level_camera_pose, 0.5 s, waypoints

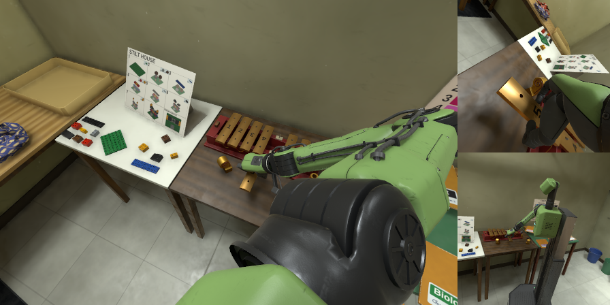R 90 667 411, 14 95 28, -91 1 42, 21, tips 17 22 108, 18 71 108, 6 45 63, -10 42 57. Base. Head -46 53. Camera 756, 0 80 60, 100 0 0
R523667353514595528409501542021t500500500i500500500m500500500r500500500 B500500500 E500500

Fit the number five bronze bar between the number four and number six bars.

R528660379515595528408503539006t501519492i502483492
